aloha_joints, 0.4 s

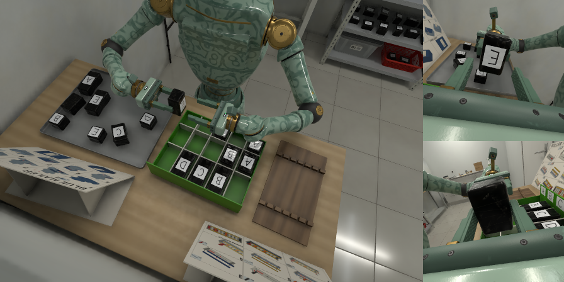R joints 54 43 -46 111 -61 49 -79, 475 -32 200, 1 100 1, 100 -1 -1, 56. L joints 52 45 -42 111 -64 54 -78, 475 54 202, 0 -100 -3, -100 0 1, 68. Torso joints 228. Base. Camera 937 265 880, -47 -15 -87, -37 93 4
[0.905, 0.784, -0.726, 1.945, -1.113, 0.947, -1.365, 0.62, 0.937, 0.752, -0.806, 1.940, -1.061, 0.853, -1.380, 0.51, 0.228, 0.000, 0.000, 0.000]

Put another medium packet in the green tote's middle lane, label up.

[0.892, 0.776, -0.722, 1.944, -1.107, 0.947, -1.382, 0.62, 0.937, 0.752, -0.806, 1.940, -1.062, 0.853, -1.379, 0.48, 0.228, 0.000, 0.000, 0.000]
